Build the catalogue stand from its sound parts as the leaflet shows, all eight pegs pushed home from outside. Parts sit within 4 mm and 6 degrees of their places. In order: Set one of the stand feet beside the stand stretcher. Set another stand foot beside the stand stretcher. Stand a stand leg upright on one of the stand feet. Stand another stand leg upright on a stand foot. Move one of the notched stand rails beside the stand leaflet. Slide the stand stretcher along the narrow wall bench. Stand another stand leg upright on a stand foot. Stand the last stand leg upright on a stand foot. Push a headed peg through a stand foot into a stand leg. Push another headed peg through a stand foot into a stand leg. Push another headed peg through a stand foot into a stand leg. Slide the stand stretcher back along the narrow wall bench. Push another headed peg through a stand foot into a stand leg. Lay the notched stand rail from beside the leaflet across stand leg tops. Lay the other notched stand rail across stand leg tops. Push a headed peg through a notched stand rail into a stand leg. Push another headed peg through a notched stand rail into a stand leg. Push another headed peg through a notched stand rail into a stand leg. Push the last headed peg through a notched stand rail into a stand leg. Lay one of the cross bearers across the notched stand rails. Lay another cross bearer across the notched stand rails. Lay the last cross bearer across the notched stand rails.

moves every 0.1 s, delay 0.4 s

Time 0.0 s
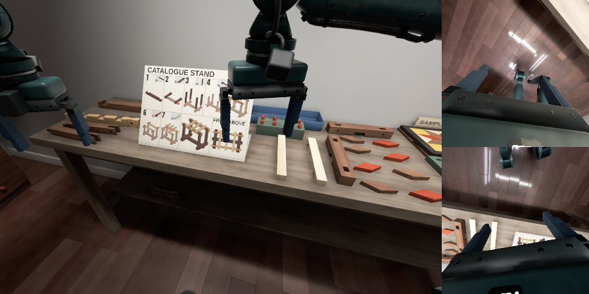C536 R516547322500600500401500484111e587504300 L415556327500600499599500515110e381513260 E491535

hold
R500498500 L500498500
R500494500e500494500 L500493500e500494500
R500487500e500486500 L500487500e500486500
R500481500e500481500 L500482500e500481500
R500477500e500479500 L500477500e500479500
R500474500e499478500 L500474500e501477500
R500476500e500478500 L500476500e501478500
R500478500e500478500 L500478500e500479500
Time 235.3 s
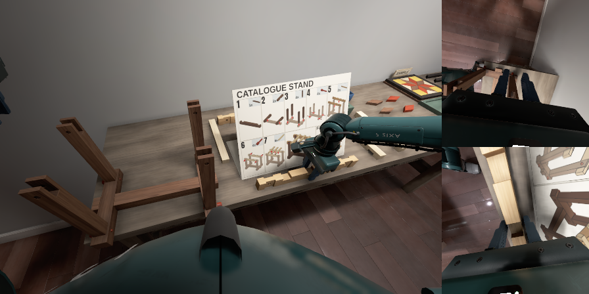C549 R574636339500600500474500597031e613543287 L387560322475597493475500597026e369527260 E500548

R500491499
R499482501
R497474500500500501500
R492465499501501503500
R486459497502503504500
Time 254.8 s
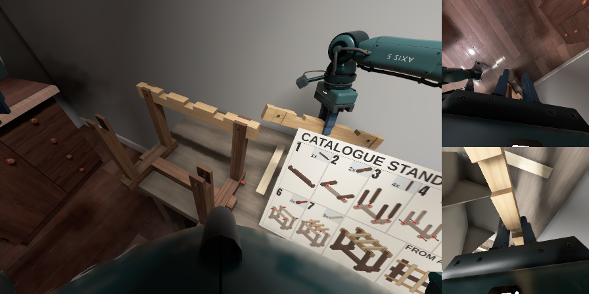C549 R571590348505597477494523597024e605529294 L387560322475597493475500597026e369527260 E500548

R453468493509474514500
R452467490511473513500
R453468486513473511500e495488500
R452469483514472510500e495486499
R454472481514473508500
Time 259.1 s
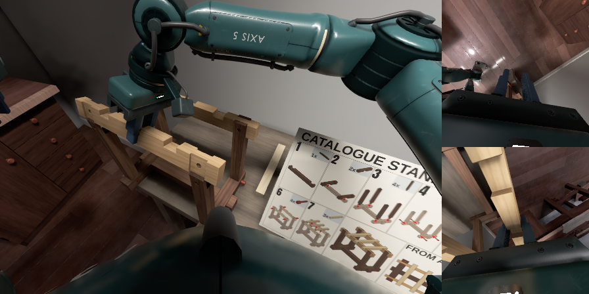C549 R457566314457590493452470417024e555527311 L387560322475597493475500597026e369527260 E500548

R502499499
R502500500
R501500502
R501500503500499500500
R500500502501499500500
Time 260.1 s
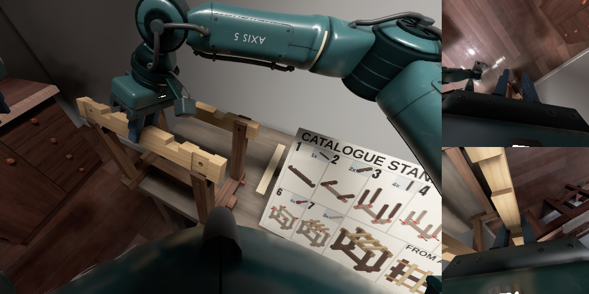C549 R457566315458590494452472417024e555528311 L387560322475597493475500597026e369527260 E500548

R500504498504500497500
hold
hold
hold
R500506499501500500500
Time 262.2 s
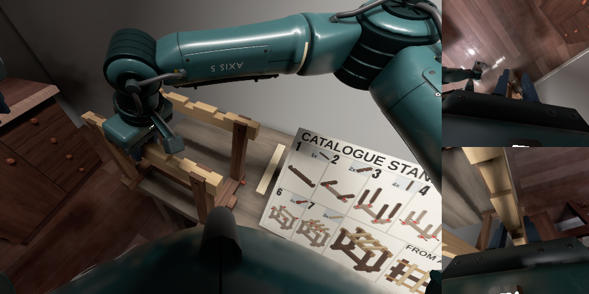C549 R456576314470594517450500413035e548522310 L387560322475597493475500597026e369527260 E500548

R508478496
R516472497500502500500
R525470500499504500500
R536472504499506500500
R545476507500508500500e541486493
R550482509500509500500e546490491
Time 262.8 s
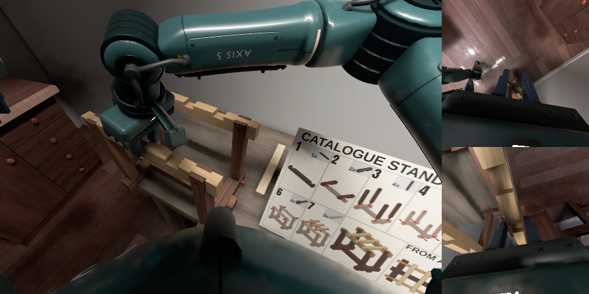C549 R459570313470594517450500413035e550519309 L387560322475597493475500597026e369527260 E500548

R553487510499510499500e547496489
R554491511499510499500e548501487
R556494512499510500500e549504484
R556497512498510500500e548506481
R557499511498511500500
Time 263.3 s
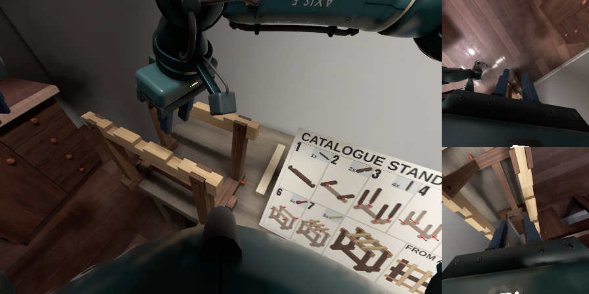C549 R479557315472594521440500420035e570512306 L387560322475597493475500597026e369527260 E500548

R556500510498512500500
R556501509498513500500
R555502509497513499500
R554502508497514499500
R553503508497515499500e528509472
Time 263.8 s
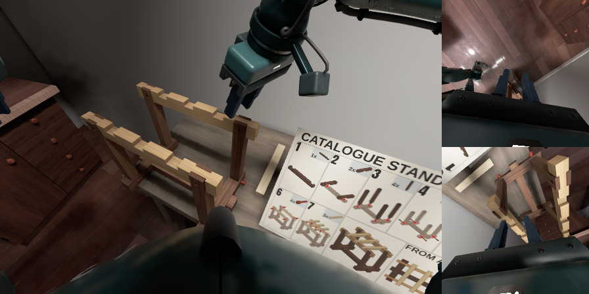C549 R510554322476594524425498434035e596515297 L387560322475597493475500597026e369527260 E500548

R554504508498515499500e525506470
R556505509498516498500
R557505510498516498500
R558506510499516497500
R556506509500516497500
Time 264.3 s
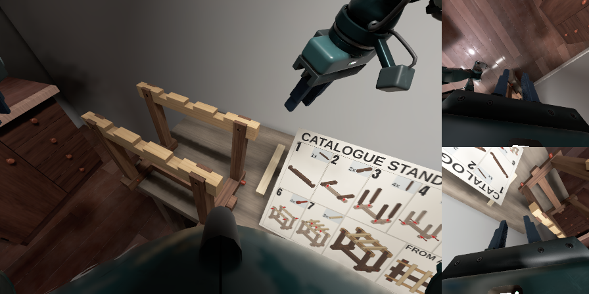C549 R540555326483595525411496455035e615521282 L387560322475597493475500597026e369527260 E500548

R551505508500515497500
R544505507500513498500
R532503506500510498500
R519502504500506499500
R509501502500503499500
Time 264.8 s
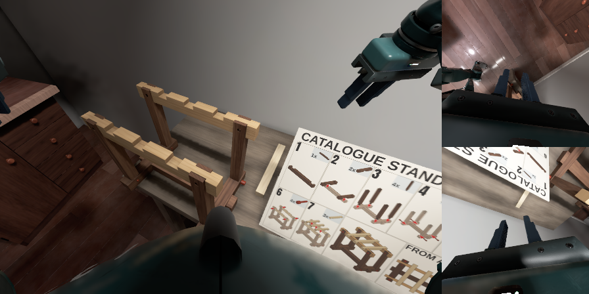C549 R571557331494596526401498484035e626527267 L387560322475597493475500597026e369527260 E500548

hold
hold
hold
hold
B500501499
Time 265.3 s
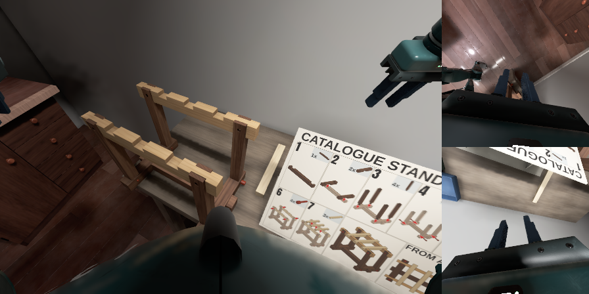C549 R586559334500597526400500500035e628529262 L387560322475597493475500597026e369527260 E500548

B504503489
B510508473
B516513456
B520516445
B521516442
B519515446
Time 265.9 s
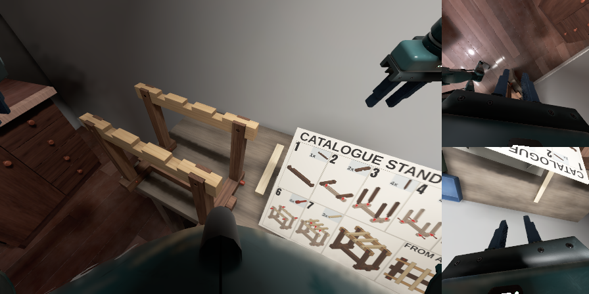C548 R586559334500596526400501500035e628529262 L387560322475597493475500597026e369527261 E500548

B515512458
B508506477
hold
hold
hold
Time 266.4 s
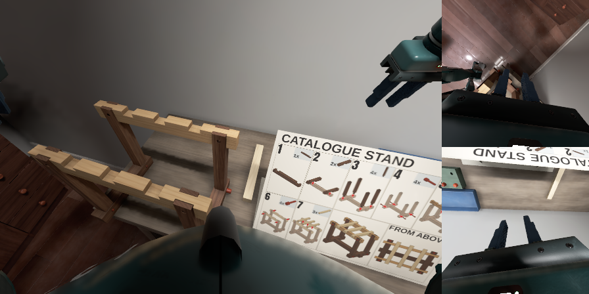C549 R586559334500597526400500500035e628529263 L387560322475597493475501597026e369527257 E500548

hold
hold
hold
hold
R501501500499503501492
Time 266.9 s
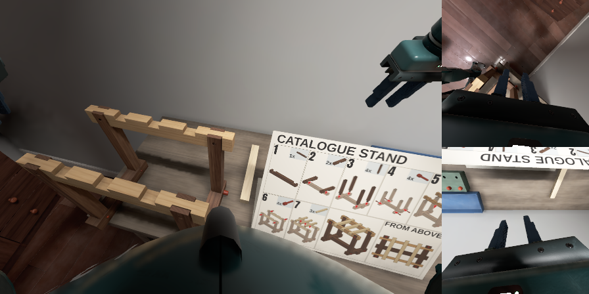C549 R586559334500596526400500500035e628529262 L387560322475597493475500597026e369527260 E500548

R502501499497507503500
R504503498494513506500
R505504498492519508500
R505505498491524509500
R506505498490527509500
R506504498491529509500
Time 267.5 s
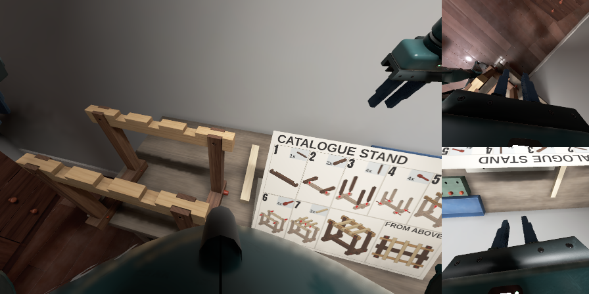C549 R587559334499597523400497507027e628529262 L387560322475597493475500597026e369527260 E500548

R505504498491530508500
R504505498491531507500
R504505498491531507500
R504504498492532507500
R504504499491532506500e501499497
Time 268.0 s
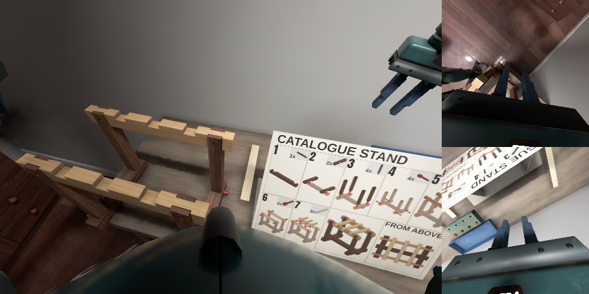C549 R590562333490599509417487554027e628530264 L387560322475597493475500597026e369527260 E500548

R503504499491532506500e501498497
R502504499490532507500
R502505498490533507500
R501504498489533507500
R500503498489532507500
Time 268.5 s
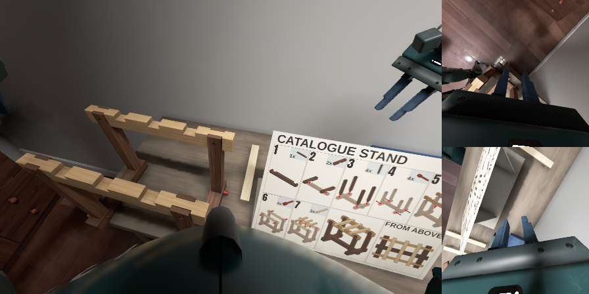C549 R592564332481598502459491591027e628531263 L387560322475597493475500597026e369527260 E500548

R500504498488532507500
R501504498488531507500
R501503498487531507500
R501503498487531508500
R501504498486530508500
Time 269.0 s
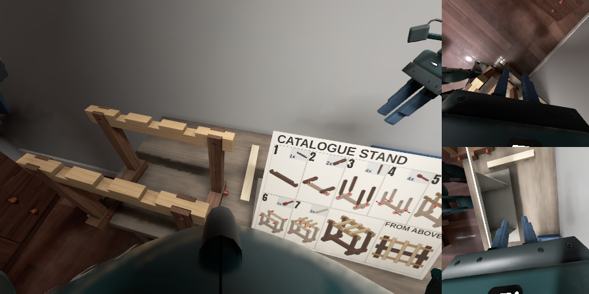C549 R592567331466594498525511596027e629532261 L387560322475597493475500597026e369527260 E500548

R502505499485529508500
R503505500485528508500
R505506500485528508500
R506506501485526508500
R504504501491516505500
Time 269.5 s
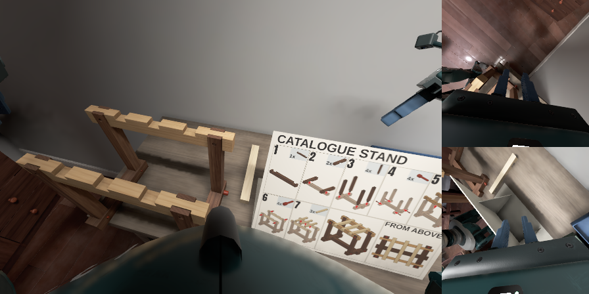C549 R593568330453588498566536566027e630534258 L387560322475597493475500597026e369527260 E500548

hold
R499500500500500500500
hold
R501501500499502501500
R505504502492512503500e500497498 Le500501500
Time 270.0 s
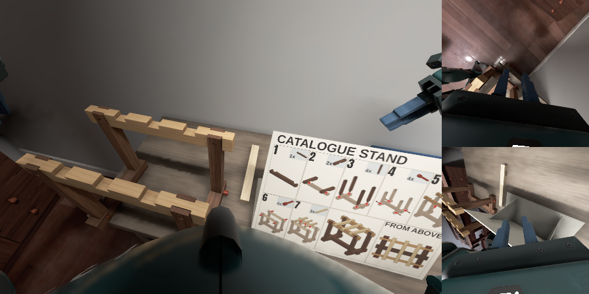C549 R595571330441581501580557519027e631536255 L387560322475597493475500597026e369527260 E500548

R510508504486522506500
R515510506483527508500
R519514508482528508500
R523516511482527508500
R527518514483527507500
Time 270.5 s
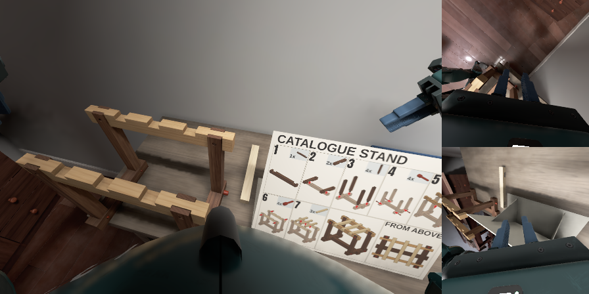C549 R596572331439579502579561504027e631536255 L387560322475597493475500597026e369527260 E500548

R534522516483528506500
R538524518483528505500
R541525519484528505500
R543527519485529504500
R543528516486529504500
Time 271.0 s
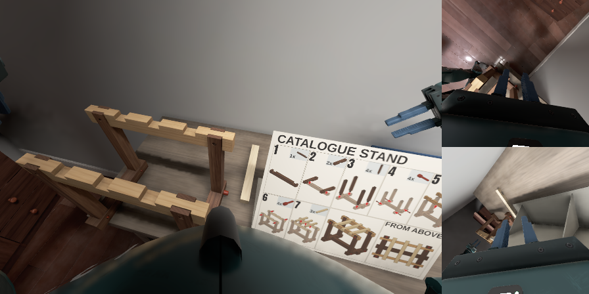C549 R607579336431572510560564451027e631537256 L387560322475597493475500597026e369527260 E500548

R541527512487530504500
R537526506488531504500
R533524501488531504500
R526522494489531506500
R520520487490531507500
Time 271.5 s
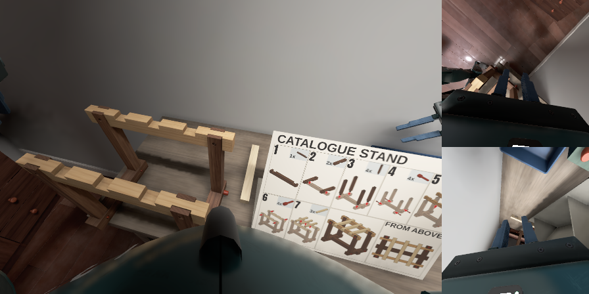C549 R631595346434570527510544411027e626542269 L387560322475597493475500597026e369527260 E500548

R515516479491532508500
R508513474492531509500
R502512469492529510500
R498511469493527510500
R497511474496521509500
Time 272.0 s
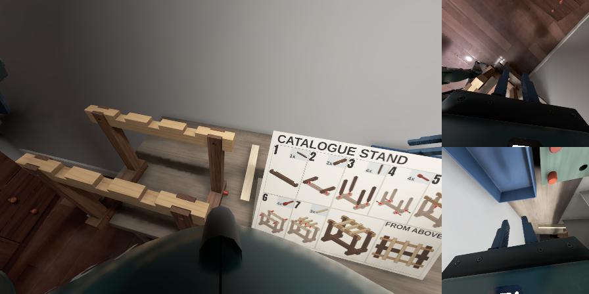C549 R645607344447571547453522414027e627547265 L387560322475597493475500597026e369527260 E500548

R496511481498514506500
R498509489498508503500
R499506496
R500504499
hold
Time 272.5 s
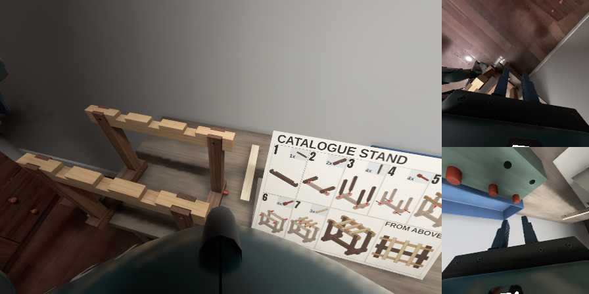C549 R646613329461570560417502445027e634541239 L387560322475597493475500597026e369528260 E500548

hold
hold
R499504500
R499509500
R500514500
R500516501
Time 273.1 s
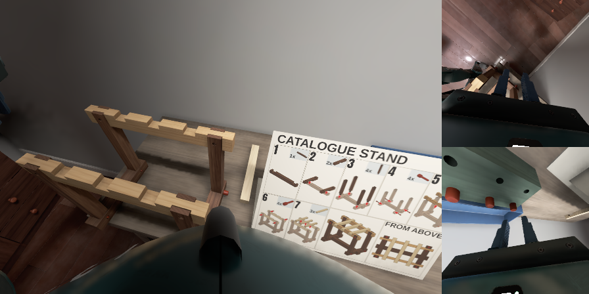C549 R646616327463570561414499449027e634541236 L387560322475597493475500597026e369527260 E500548

R500513500
R500508500
R501504500
R500503500
hold
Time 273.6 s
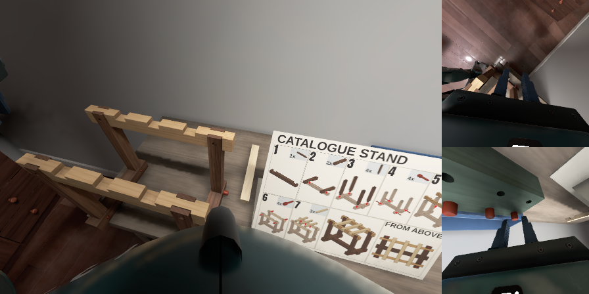C549 R645622327463570561414499449027e634542239 L387560322475597493475500597026e369527260 E500548

hold
hold
R500500500500500500473
hold
hold
hold
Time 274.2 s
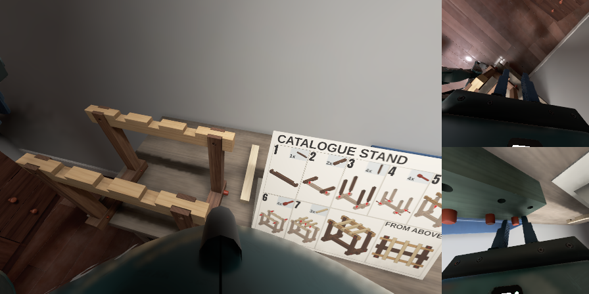C549 R645624327463570561414499449027e633543240 L387560322475597493475500597026e369527260 E500548

hold
hold
R500498500
R500495500
R500490500
R500485500
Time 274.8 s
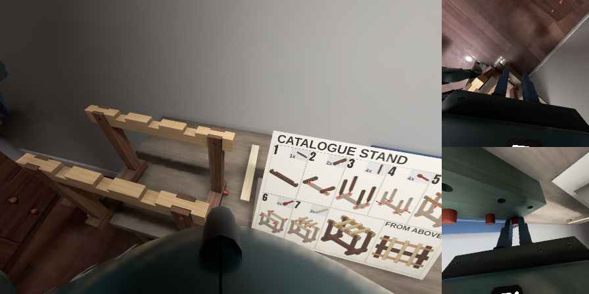C549 R645624327463570561414499449014e633543240 L387560322475597493475500597026e369527260 E500548

R500479500
R499474501
R499472501503497499500
R498474503506493497500
R496477505510488494500e500501492 Le499500500
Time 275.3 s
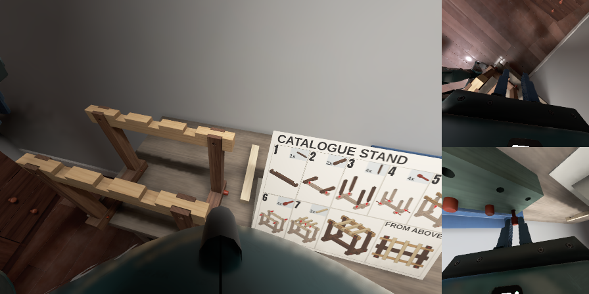C549 R645619327463570561414500449014e634542238 L387560322475597493475500597026e369527260 E500548

R494481506515484491500
R493484506519480488500
R494489504519479485500
R494490505519479484500
R494490505519479483500
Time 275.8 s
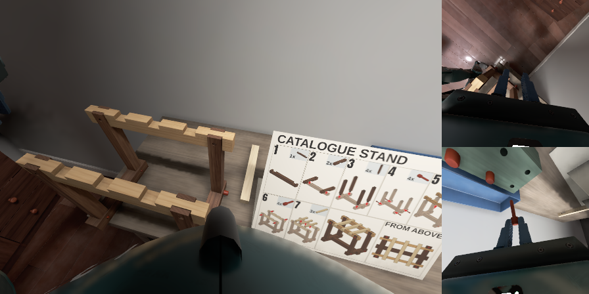C549 R644605329460565564422512439014e634540232 L387560322475597493475500597026e369528260 E500548

R494491504519479483500
R493493503519479482500
R492493503519479481500
R492493503519480481500
R490494504519480481500
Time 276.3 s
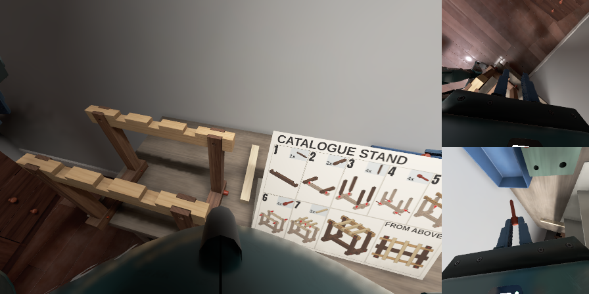C549 R641598331451554568459555427014e634540232 L387560322475597493475500597026e369528260 E500548

R488495504518480481500
R486495505518480481500
R484495506519480481500
R480495507519479481500
R477496508519479481500
